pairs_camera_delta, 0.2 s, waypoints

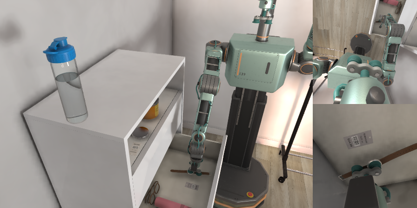R 217 391 1335, 1 84 54, -94 -18 30, 0. L 454 -350 1008, 3 84 54, -91 -20 36, 40. Camera 1794, -3 -84 -54

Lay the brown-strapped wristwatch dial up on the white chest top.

R: position x=+0 y=-1 z=-1 rotation rx=-0.6 ry=+1.2 rz=-0.8 | L: position x=+0 y=+0 z=+0
